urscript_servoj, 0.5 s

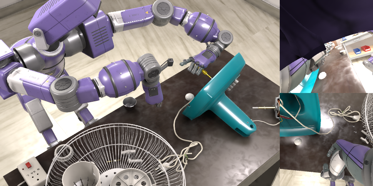R joints 136 -16 -86 60 -77 88 -77, 441 257 89, -62 37 -69, 65 -25 -71, 16, tips 17 25 106, 17 68 107, 6 44 74, -10 40 66. L joints -35 105 43 51 0 104 76, 436 448 54, -5 -61 -79, -29 77 -57, 0, tips 54 -100 78, 23 -46 56, 5 -44 52, -13 -42 47. Torso joints 213. Camera 1203 -368 1143, -55 40 -73, 61 79 -3
servoj([2.3824, -0.2859, -1.5078, 1.0554, -1.3441, 1.5316, -1.3413]) # right
rq_move(214) # right
set_thumb([0.017, 0.025, 0.106]) # right
set_index([0.017, 0.068, 0.107]) # right
set_middle([0.006, 0.044, 0.074]) # right
set_ring([-0.010, 0.040, 0.066]) # right
servoj([-0.6094, 1.8298, 0.7520, 0.8916, 0.0010, 1.8078, 1.3209]) # left
rq_move(255) # left
set_thumb([0.054, -0.100, 0.078]) # left
set_index([0.023, -0.046, 0.056]) # left
set_middle([0.005, -0.044, 0.052]) # left
set_ring([-0.013, -0.042, 0.047]) # left
set_torso([0.213])

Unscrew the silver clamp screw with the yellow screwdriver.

set_thumb([0.017, 0.026, 0.106]) # right
set_index([0.018, 0.069, 0.108]) # right
servoj([-0.1483, 1.8928, 0.6090, 1.3080, -1.1117, 1.6652, 1.4323]) # left
set_thumb([0.055, -0.100, 0.078]) # left
set_index([0.023, -0.048, 0.055]) # left
set_middle([0.005, -0.048, 0.052]) # left
set_ring([-0.013, -0.044, 0.046]) # left
